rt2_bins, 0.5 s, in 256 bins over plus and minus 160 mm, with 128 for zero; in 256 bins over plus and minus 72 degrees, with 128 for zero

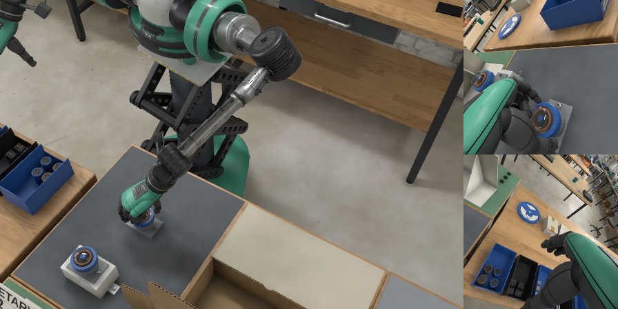R 559 16 1218, 0 0 -100, 100 0 0, 96, tips 15 -12 123, 21 106 124, 4 106 125, -13 107 122, -28 104 102. L 532 351 925, -1 1 -100, -84 54 2, 42, tips 15 -8 124, 15 -86 125, 6 -43 74, -10 -40 62, -22 -40 56. Base. Camera 913 952 2017, -48 -39 -78, -63 78 0

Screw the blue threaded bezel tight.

0 128 128 128 128 128 128 0 128 128 128 128 128 128 128 128 128 128 128 128 128 128 128 128 129 129 127 127 157 144 128 128 128 128 128 128 128 128 128 128 128 130 127 128 130 128 128 128
